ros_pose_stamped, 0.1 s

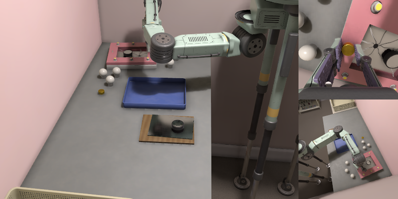R 654 -222 61, 0 0 -100, 90 44 0, 25. Base. Camera 433 1373 860, 12 -81 -57, -99 -14 -2
pose: {position: {x: 0.6541, y: -0.2216, z: 0.0608}, orientation: {x: -0.527, y: -0.850, z: 0.001, w: 0.000}}
gripper: {position: 0.0253}
base: {forward: 0.0000, left: 0.0000, turn_left: 0.000}

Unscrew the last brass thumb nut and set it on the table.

pose: {position: {x: 0.6542, y: -0.2215, z: 0.0607}, orientation: {x: -0.437, y: -0.899, z: 0.001, w: 0.000}}
gripper: {position: 0.0141}
base: {forward: -0.0001, left: 0.0000, turn_left: 0.000}
